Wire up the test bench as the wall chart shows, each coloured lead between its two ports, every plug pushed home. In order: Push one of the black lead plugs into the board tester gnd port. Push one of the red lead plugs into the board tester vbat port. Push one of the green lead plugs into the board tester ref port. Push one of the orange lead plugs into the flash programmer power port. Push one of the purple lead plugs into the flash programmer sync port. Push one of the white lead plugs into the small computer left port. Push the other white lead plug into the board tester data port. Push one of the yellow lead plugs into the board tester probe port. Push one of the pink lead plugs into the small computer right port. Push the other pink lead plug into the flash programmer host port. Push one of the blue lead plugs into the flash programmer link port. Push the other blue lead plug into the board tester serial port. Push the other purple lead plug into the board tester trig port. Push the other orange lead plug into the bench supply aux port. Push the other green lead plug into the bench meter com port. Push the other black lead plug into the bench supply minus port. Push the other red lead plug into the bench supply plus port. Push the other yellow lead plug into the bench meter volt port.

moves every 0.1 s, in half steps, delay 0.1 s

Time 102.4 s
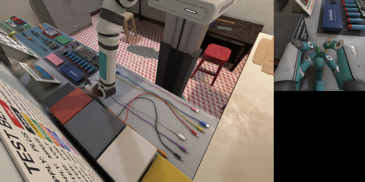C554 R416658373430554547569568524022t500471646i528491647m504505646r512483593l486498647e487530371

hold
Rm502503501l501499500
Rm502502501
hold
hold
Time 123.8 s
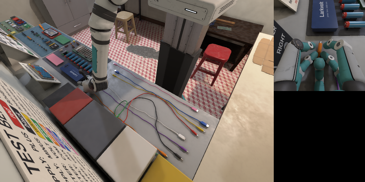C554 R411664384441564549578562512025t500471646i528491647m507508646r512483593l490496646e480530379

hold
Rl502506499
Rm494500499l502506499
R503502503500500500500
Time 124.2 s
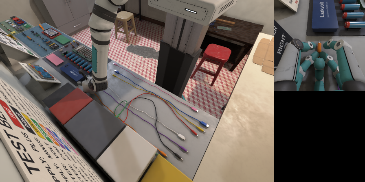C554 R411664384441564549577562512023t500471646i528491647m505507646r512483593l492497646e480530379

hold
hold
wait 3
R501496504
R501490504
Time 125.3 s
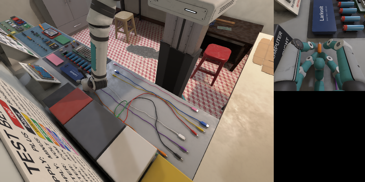C554 R411660384441564549577562512023t500471646i528491647m504507646r512483593l492498646e480527379

Rm499492496l508499496
Rm496495497l506502496
Rm494498497l505505496
hold
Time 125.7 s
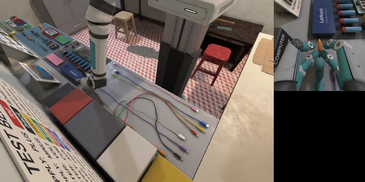C554 R411658384441564549577562512023t500471646i528491647m507503645r512483593l496494645e480524379

hold
hold
R501504503
R501510503
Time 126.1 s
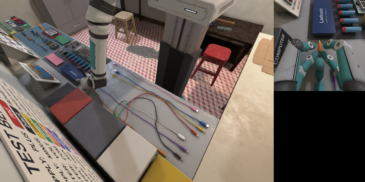C554 R411658384441564549577562512023t500471646i528491647m506505646r512483593l495496645e480524379

R501518503
R500522500
R502520501
R501514503
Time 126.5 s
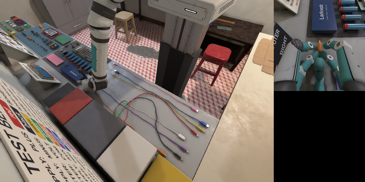C554 R411663384441564549577562512023t500471646i528491647m506505646r512483593l495496645e480528379

hold
hold
R500498500
hold
Rm502503500l497499500
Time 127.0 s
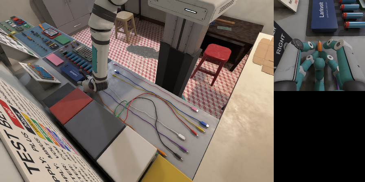C554 R411664384441564549577562512023t500471646i528491647m506505646r512483593l495496645e480530379

R501498503
hold
Rm502503500l496499501
Rm501502500l496499501
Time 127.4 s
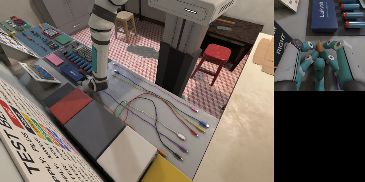C554 R411664384441564549577562512025t500471646i528491647m508507645r512483593l492496645e480530379

Rm500502501l497500501
Rm499501501
Rl499501501
Rm498500500
Rm496500500
Rm495500500l499502501
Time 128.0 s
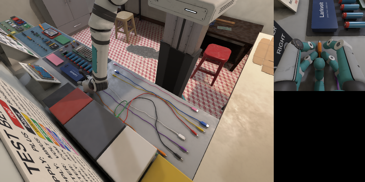C554 R411664384441564549577562512026t500471646i528491647m508509646r512483593l489495646e480530379

Rm496501500l498503501
Rm497502501
Rm500504501l497504500
Rm501505501
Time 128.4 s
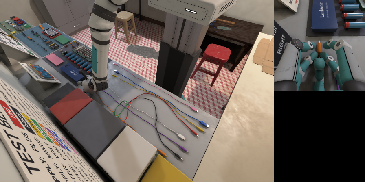C554 R411664384441564549577562512024t500471646i528491647m505508646r512483593l489496647e480530379

R499504502m502503500l496503500
R499506504m503502500
hold
Rm501501501l499499501
Rm499500501l500499501
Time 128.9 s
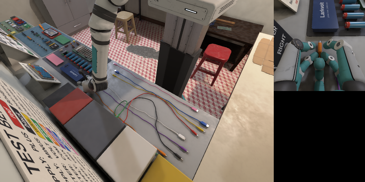C554 R411664384441564549577562512025t500471646i528491647m507508645r512483593l490496645e480531379

Rm498499500l501500501
Rm496499499l503502499
Rm495499499l502504499
Rm494500499l502505499
Rm494500499l502506499
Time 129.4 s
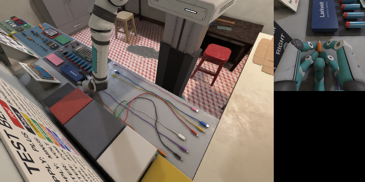C554 R411664384441564549577562512023t500471646i528491647m506506645r512483593l492496645e480531379

Rm494500499
Rl502506499
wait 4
R501496503
R501490503
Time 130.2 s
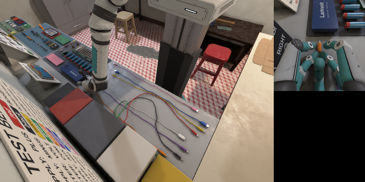C554 R411664384441564549577562512023t500471646i528491647m505506646r512483593l493497646e480531379

R501478503m499498499l502500499
R501470503
R499472502m500496499
R499482502
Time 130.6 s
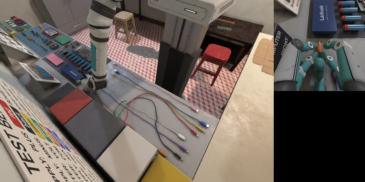C554 R411660384441564549577562512023t500471646i528491647m505507646r512483593l492498646e480526379

R501490503m499498499
Rl502501499
hold
hold
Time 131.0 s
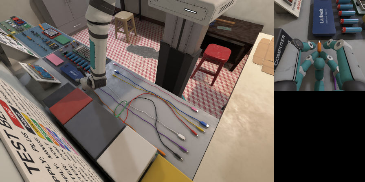C554 R411658384441564549577562512023t500471646i528491647m505506646r512483593l492497646e480524379

hold
R504498499500496500500
R508498496500492500500
R513496494500486500500
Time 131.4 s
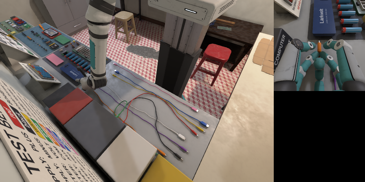C554 R411658384441564548577562513023t500471646i528491647m505506646r512483593l492497646e480524379

R520496492500480500500
R525494490500472500500
R528492486499466502500
R533494484499462502500
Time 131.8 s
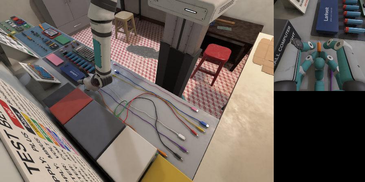C554 R415657382434564539575562524023t500471646i528491647m505506646r512483593l492497646e481520377

R534494482500462500500
R534494482500462500500
R531494483499462502500
R529494483499460502500
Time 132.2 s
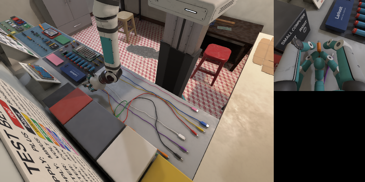C554 R422656377425564520565562544023t500471646i528491647m505506646r512483593l492497646e482516376

R529496483499460502500
R529496483499462502500
R528498480499462502500
R526498479500460500500
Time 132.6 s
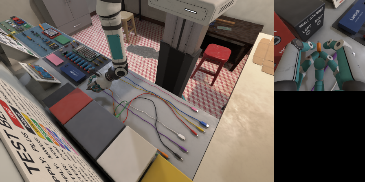C554 R428656372422563497549563561023t500471646i528491647m505506646r512483593l492497646e481515377

R527500482500460500500
R527498482497462501500
R527498482497462501500
R526498479499460502500
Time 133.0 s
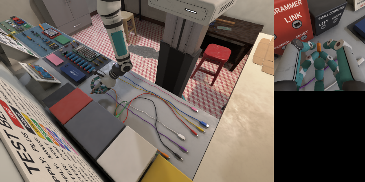C554 R434655367426562475529563572023t500471646i528491647m505506646r512483593l492497646e478515381

R526500479499460502500
R526500481498460499500
R524500481498462499500
R519500477497466501500
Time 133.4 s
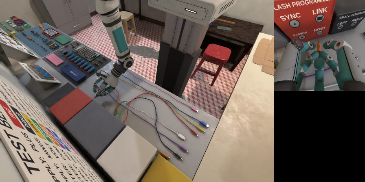C554 R440656361436562455507564577023t500471646i528491647m505506646r512483593l492497646e475515386

R511502474499470502500
R505502474500476500500
R502502477498482499500
R499500485498490499500
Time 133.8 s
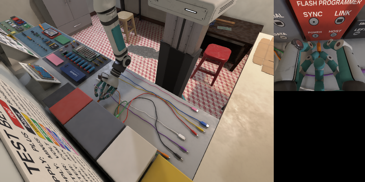C554 R443656355447561442489564576023t500471646i528491647m505506646r512483593l492497646e473516390

R495498490
R498498495
hold
hold
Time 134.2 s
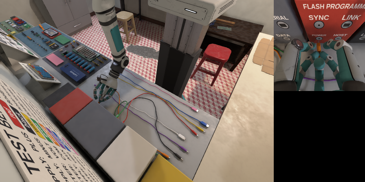C554 R443656352449561439486564575023t500471646i528491647m505506646r512483593l492497646e473516390

hold
hold
R496494501
R491490501
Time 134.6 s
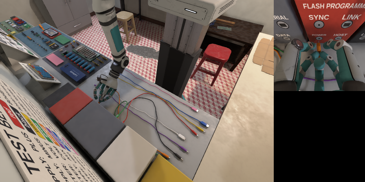C554 R443656353449561439486564575023t500471646i528491647m505506646r512483593l492497646e472516390

hold
R499496502
hold
hold
hold
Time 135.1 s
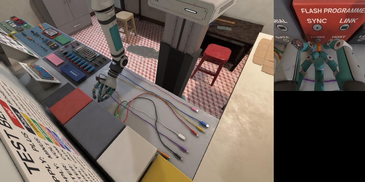C554 R442655352449561439486564575023t500471646i528491647m505506646r512483593l492497646e472515390

hold
R502500501
hold
R502498501
hold
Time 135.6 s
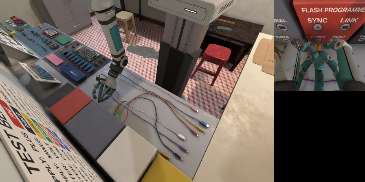C554 R442656352449561439486564575023t500471646i528491647m505506646r512483593l492497646e472516390

hold
R499498502
R498498499
R496498499
R497498497
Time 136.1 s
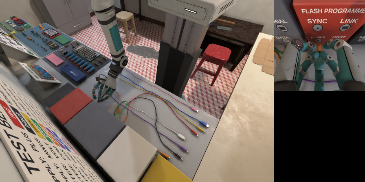C554 R441655352449561439486564575023t500471646i528491647m505506646r512483593l492497646e472515390

R497498497
R497498497
R497498497l504503497
R497498497l506503496
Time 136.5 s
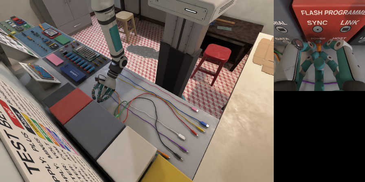C554 R441655351450561439486564575023t500471646i528491647m505507646r512483593l492497646e473515390

hold
Rl505502497
Rl505501498
hold
Rl505500498
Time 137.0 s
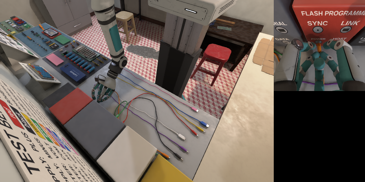C554 R441655351450561439486564575023t500471646i528491647m505507646r512483593l493498646e473515390

R499502496500498500500l505500498
R498506493l506499497
R497502490499498502500m498497499
R493496489m497496498l507499496
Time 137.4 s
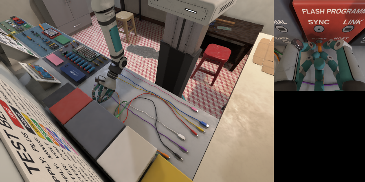C554 R441656350450562439486564576023t500471646i528491647m505507646r512483593l494498646e473516389

R489494490
R487492489
R486492487l505499497
R484494484m499495498
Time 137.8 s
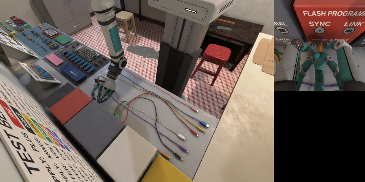C554 R441656350451562439486564576024t500471646i528491647m504509647r512483593l493499646e473516389

R484498484l506497497
hold
R489500490
R491500490
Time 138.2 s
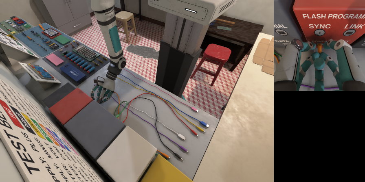C554 R440656349451562439486564576024t500471646i528491647m503509647r512483593l492498646e473516389

R493500495
R498500499
R501502504
R504500508
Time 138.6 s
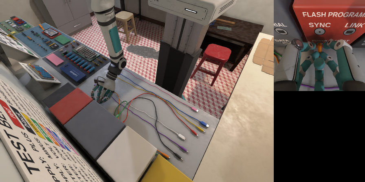C554 R440656349450561438485564575023t500471646i528491647m504507646r512483593l494496645e473516389

R504498506m498498499l504501498
Rm498498499l504500498
hold
hold
Rm498498498
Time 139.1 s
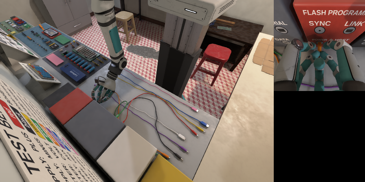C554 R441657350450561438485564575023t500471646i528491647m506506647r512483593l497495644e473517389

Rm501504500l494503501
hold
Rl494502502
Rl494500502
Rm501501500l496500502
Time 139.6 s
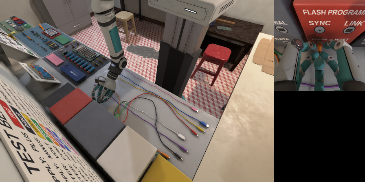C554 R441657350450561438485564575025t500471646i528491647m506509646r512483593l493497644e473517389

hold
hold
R501498503
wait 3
R502494505
R504488508
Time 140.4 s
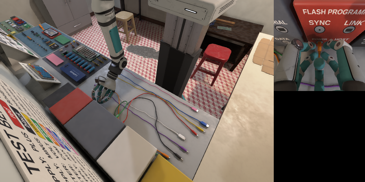C554 R441657350450561438485564575025t500471646i528491647m507510646r512483593l489497646e473517389

R508482513
R514476522
R517470531500502500500
R517466536500506500500
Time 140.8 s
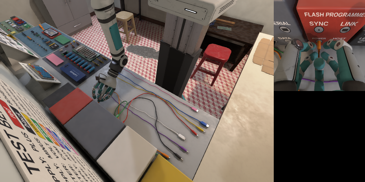C554 R442653353450561438485564575025t500471646i528491647m507510646r512483593l489497646e472513391

R517470536501512498500
R514476532501516498500
R510484525501524498500
R507492517503530499500
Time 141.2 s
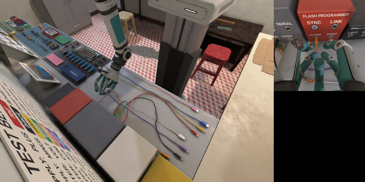C554 R445647360446562443492564576025t500471646i528491647m507510646r512483593l489497646e472507392

R505498510503534499500
R504502508503536499500
R502502505503538499500
R502502505501538498500
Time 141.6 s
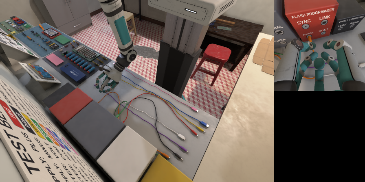C554 R446647363435563458511563577025t500471646i528491647m507510646r512483593l489497646e478506384

R502502505501538498500
R502502505503538499500
R501502504503538499500
R501502504501538496500
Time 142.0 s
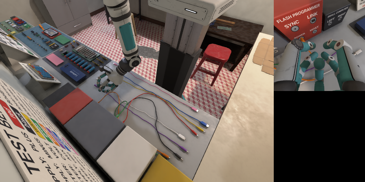C554 R446647365427565478533562571025t500471646i528491647m507510646r512483593l489497646e486505373

R501502504501538496500
R501502504501538498500
R501504504499538497500
R501502504499538496500
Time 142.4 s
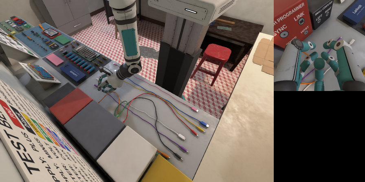C554 R446648366425566499552561560025t500471646i528491647m507510646r512483593l489497646e493505367

R498502506501538496500
R497502508501538496500
R497502508499538497500
R498502506499538497500
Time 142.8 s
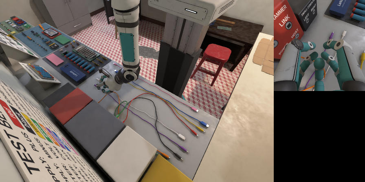C554 R446649367429568519569559542025t500471646i528491647m507510646r512483593l489497646e497505364

R499502508499536497500
R499502508499534497500
R499502508499528497500
R499502508499522497500
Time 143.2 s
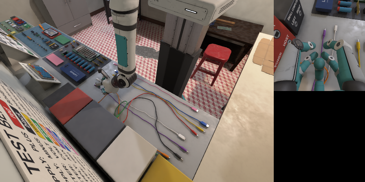C554 R446650369438570536578558522025t500471646i528491647m507510646r512483593l489497646e497507363

R500502506499516497500
R498500506500510500500
R499498504500506500500
hold
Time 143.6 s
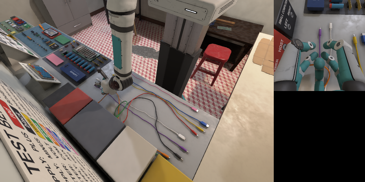C554 R446651370444570543581557512025t500471646i528491647m507510646r512483593l489497646e497508363

R499498502
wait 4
R499498504
hold
hold
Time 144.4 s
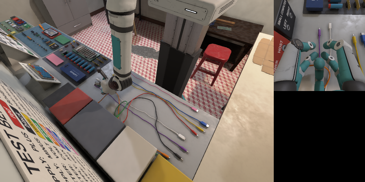C554 R446651370445571544581557511025t500471646i528491647m507510646r512483593l489497646e497508364

hold
R490504511501500503500
R476510521502500505500
R461518533506500506500
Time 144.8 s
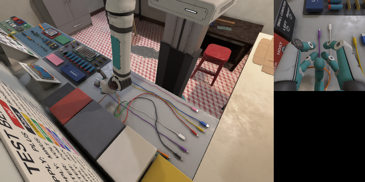C554 R444651371444570545581558511025t500471646i528491647m507510646r512483593l489497646e496509364

R451526542506500508500
R452534541504500508500
R460538535502500505500
R472534526
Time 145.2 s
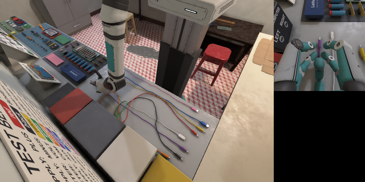C554 R434658379441565547578562513025t500471646i528491647m507510646r512483593l489497646e490517368

R483528518
R490520511500500500500
R494514506
R498508506
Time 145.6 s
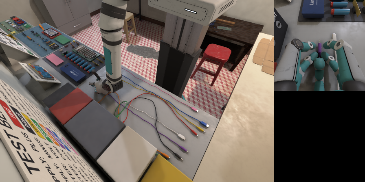C554 R430664382440564548577562513025t500471646i528491647m507510646r512483593l489497646e487524371

R499504504
Rm499502501l497500501
Rm498504501l495501502
R501502504m497505502l493502503
Rl493503503
Rm493500499l502506499
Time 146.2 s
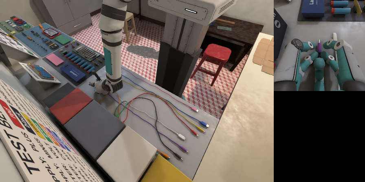C554 R430664382440564548577562513025t500471646i528491647m507508646r512483593l490496646e487526371

Rm493500499l502506499
hold
Rm494500499l502506499
hold
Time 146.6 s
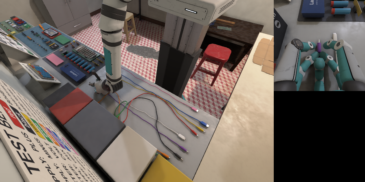C554 R430664382440564548577562513023t500471646i528491647m505506646r512483593l492497646e487526371

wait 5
R501498504
R501490504
R501480503l503500499
R501470503l506498498
